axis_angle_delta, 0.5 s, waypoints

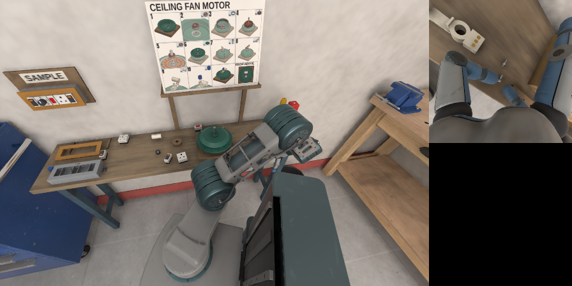R -214 -571 2, 25 -59 -76, -92 -38 0, 20, tips 0 -19 127, 124 0 138, 0 20 127, -124 0 138. Base. Head -78 48. Camera -44 85 706, 14 -66 -74, -98 -21 0

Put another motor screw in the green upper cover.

position: 0.0 -0.1 -0.5; rotation: 0.01 0.01 1.00 6.7; gripper: 2.0; thumb: 0.0 0.0 0.0; index: 0.0 0.0 0.0; middle: 0.0 0.0 0.0; ring: -0.1 0.0 0.0
base: 0.0 0.0 0.0
head: 0.1 0.0
